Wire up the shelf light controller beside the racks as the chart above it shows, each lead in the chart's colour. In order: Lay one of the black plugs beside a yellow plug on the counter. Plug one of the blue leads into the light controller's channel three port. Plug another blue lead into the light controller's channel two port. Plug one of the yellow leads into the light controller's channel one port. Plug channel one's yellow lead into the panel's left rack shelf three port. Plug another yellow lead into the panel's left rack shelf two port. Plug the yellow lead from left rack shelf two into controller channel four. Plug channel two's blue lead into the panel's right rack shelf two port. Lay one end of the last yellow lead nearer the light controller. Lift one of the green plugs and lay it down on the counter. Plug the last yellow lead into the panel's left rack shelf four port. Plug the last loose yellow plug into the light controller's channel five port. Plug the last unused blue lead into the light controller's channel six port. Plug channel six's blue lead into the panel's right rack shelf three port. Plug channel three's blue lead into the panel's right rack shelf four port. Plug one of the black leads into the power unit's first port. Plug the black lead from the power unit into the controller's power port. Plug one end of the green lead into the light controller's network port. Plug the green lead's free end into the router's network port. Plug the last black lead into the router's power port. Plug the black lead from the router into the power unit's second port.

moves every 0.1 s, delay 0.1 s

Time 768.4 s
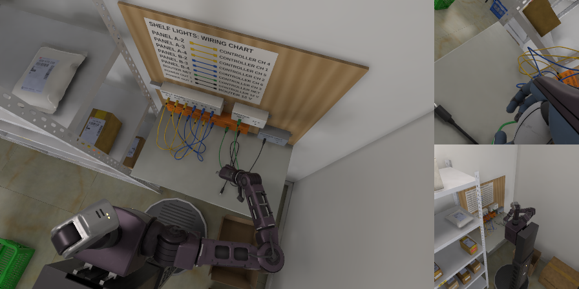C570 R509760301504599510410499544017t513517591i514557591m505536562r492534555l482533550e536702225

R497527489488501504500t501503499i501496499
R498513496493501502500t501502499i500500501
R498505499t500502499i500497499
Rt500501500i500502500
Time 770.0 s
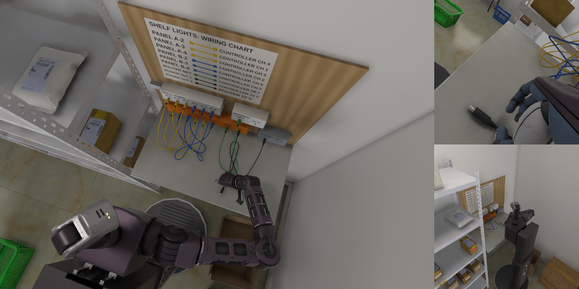C570 R508773295497600494411500545011t514523590i515557591m505536562r492534555l482533550e535708228

R493509489500502500500t500503499i500498499m500501500r500501500l501500500
R495511491500502500500t501507497i501493497m500500498r500500498l500500499
R497512495t500499500i500499500m500500501r500500501l500500501
R498511498t500503499i500495499m500500499r500500498l500500499
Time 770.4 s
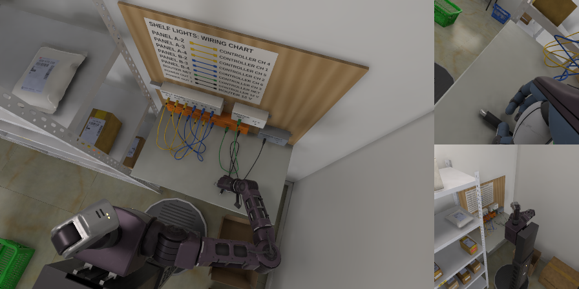C570 R506776292497600494412500547005t515527589i515553590m505537561r492534555l482533549e535707225

R499510500t499496502i499504502m500500501r500500501l500500501
R499508500m500500501
R499504501i499504502
Rt500498501
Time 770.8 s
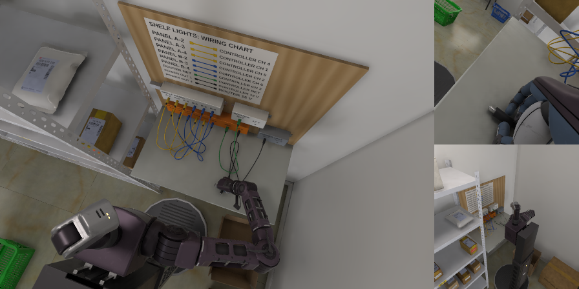C570 R506780291497600494412500547005t514527589i515553591m505536562r492534555l482533550e535709226

hold
hold
Rt500504501i500496501
hold
Ri500496500
